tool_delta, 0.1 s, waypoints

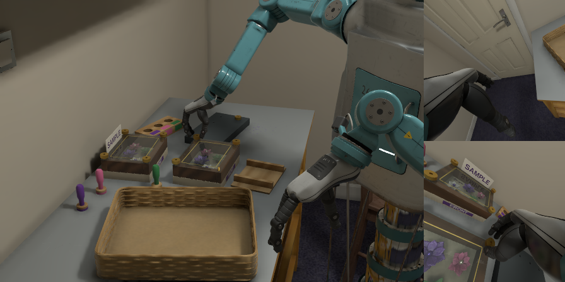R -55 680 1531, 0 100 0, -84 0 54, 27, tips 15 26 124, 24 66 125, 5 69 125. L 151 491 708, 0 100 0, 90 0 43, 96, tips 15 12 123, 21 -106 124, 4 -106 125. Base. Camera 1547, 0 42 91, 100 1 0

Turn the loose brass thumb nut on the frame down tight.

R498500500500500465501t500499501i500501500m501500500 L500500500 B500500500
